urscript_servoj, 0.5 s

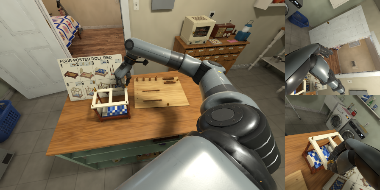R joints 47 62 -39 96 106 -79 -58, 564 -205 203, 0 -1 -100, -6 100 -1, 6, tips 17 34 123, 25 58 125, 6 54 124, -14 43 56. L joints -35 98 84 137 -103 52 -14, 431 153 630, 67 -73 13, -71 -59 38, 96, tips 17 13 122, 29 -106 123, 6 -107 125, -18 -107 121. Torso joints 749. Base. Head -33 50. Camera 115 -42 659, 54 -35 -76, -54 -84 0
servoj([0.8138, 1.0742, -0.6744, 1.6681, 1.8461, -1.3707, -1.0126]) # right
rq_move(240) # right
set_thumb([0.017, 0.034, 0.123]) # right
set_index([0.025, 0.058, 0.125]) # right
set_middle([0.006, 0.054, 0.124]) # right
set_ring([-0.014, 0.043, 0.056]) # right
servoj([-0.6090, 1.7139, 1.4626, 2.3929, -1.7964, 0.9103, -0.2442]) # left
rq_move(0) # left
set_thumb([0.017, 0.013, 0.122]) # left
set_index([0.029, -0.106, 0.123]) # left
set_middle([0.006, -0.107, 0.125]) # left
set_ring([-0.018, -0.107, 0.121]) # left
set_torso([0.749])
set_base([0.000, 0.000, 0.0000])
set_head([-0.5719, 0.8683])

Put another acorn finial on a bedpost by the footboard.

servoj([0.8002, 1.0613, -0.6834, 1.6562, 1.8316, -1.3576, -1.0280]) # right
rq_move(255) # right
set_thumb([0.018, 0.048, 0.119]) # right
set_index([0.024, 0.049, 0.121]) # right
set_middle([0.006, 0.048, 0.121]) # right
set_ring([-0.013, 0.043, 0.056]) # right
servoj([-0.6096, 1.7160, 1.4615, 2.3916, -1.7978, 0.9093, -0.2431]) # left
set_base([0.000, 0.000, -0.0002])
set_head([-0.5692, 0.8677])
